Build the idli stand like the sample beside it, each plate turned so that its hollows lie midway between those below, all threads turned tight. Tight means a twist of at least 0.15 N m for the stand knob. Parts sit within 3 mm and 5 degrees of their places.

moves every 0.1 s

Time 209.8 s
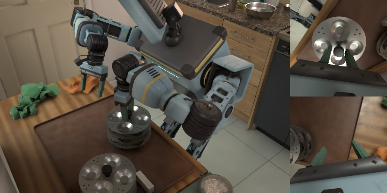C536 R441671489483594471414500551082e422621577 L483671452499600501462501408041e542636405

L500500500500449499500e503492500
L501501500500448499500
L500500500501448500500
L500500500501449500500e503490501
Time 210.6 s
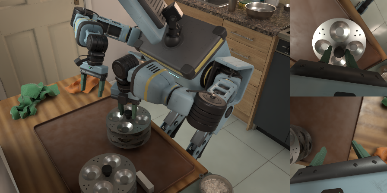C536 R441671489483594471414500551082e422621577 L483671452500600501596501472041e544628405

L500500500500448500500
L500500500500449500500
L500500500500449500500e504488502
L500499500500448500500
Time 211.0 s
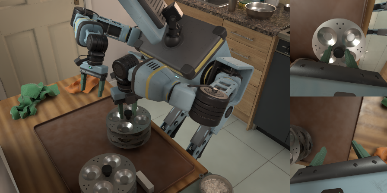C536 R441671489483594471414500551082e422621577 L483671452499600500588501548041e545624406

L500500500501448500500
L500500500501449500500
L500500500500449499500e503487504
L500500501500448499500
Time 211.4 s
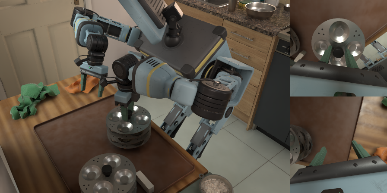C536 R441671489483594471414500551082e422621577 L483672452500600500528500596041e547619407

L500500501500448500500
L500500500500449500500
L500500500501449500500e503487505
L500500500501449500500
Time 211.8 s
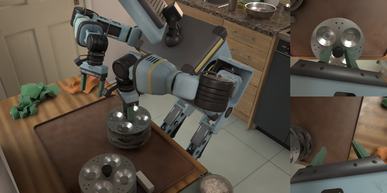C536 R441671489483594471414500551082e422621577 L483671452499600501451499587041e548614409

L500499500500449500500
L500500500500448499500e503486507
L500500500501448499500
L500500500500452500500e500498501
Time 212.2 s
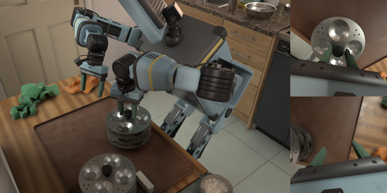C536 R441671489483594471414500551082e422621577 L483671452499600500404499527041e549608412

L500500500500470500500
hold
hold
hold
L500499500500500500460
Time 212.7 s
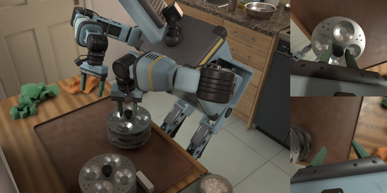C536 R441671489483594471414500551082e422621577 L483672452499600500401499510041e549609411

hold
L500500500
hold
L500502500500504500500e498506498
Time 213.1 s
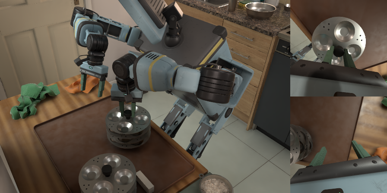C536 R441671489483594471414500551082e422621577 L483671452500600500400499510030e549609411

L500504500500512500500e497515493
L500506500500525500500e495519492
L500506500500540500500
L500506500500550500500
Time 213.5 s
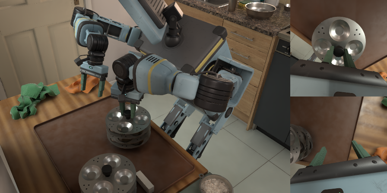C536 R441671489483594471414500551082e422621577 L483671452500600500411500545030e547615409

L499506500500553501500
L499506500500554501500
L499506500500554501500e496512497
L499506500500554500500e496510498
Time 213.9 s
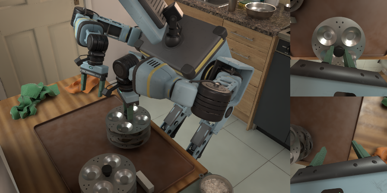C536 R441671489483594471414500551082e422621577 L483671452499600500471500596030e546620407

L499506500500554500500e498512496
L499506501500553500500e497509498
L499506501500554501500e498506499
L499506501500554501500
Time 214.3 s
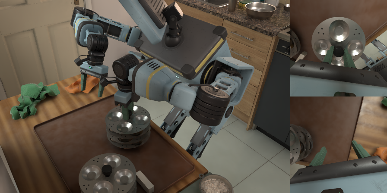C536 R441671489483594471414500551082e422621577 L483671452499600501549500587030e546623406

L499506501499554500500
L499506501499554500500
L500506502500554500500e497511498
L500506502500553500500e498509498
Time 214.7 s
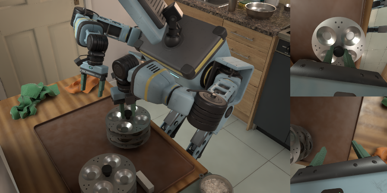C536 R441671489483594471414500551082e422621577 L483671452499600500594500534030e544628405

L500506502500554501500e496511499
L501506502500554501500e497513498
L501506501500554500500e498512498
L501506501500554500500e497511499
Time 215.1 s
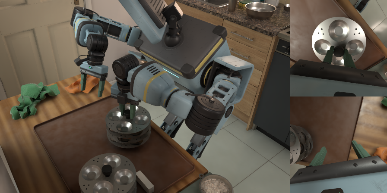C536 R441671489483594471414500551082e422621577 L483672452499600500585501447030e543631405

L501506500500554500500e497511499
L501506500500554500500
L501506500500554500500e499508499
L502506500499554500500e500505499
